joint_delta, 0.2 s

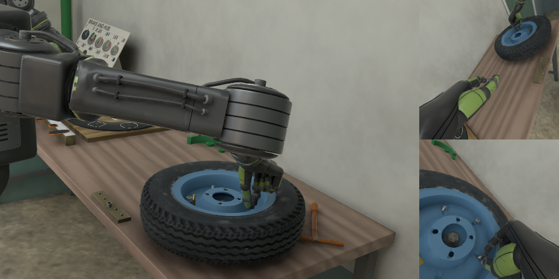R joints 84 58 -107 104 48 -44 58, 525 -255 100, 0 0 -100, 99 16 0, 1, tips 15 36 124, 16 59 126, 7 45 64, -10 42 58, -22 41 52. L joints 71 86 -66 113 104 -60 -21, 415 337 252, -1 -1 -100, -71 71 0, 32, tips 68 -88 86, 32 -130 110, 5 -139 115, -21 -130 111, -46 -110 96. Torso joints 468. Base. Camera -275 -885 607, 68 65 -34, 71 -70 7

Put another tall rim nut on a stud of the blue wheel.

R488495501492488507507499t501508498i501493497m500500500r499500501l501499500 L500500500500500500500501t500501500i500499499m500500501l500499499 B500500500
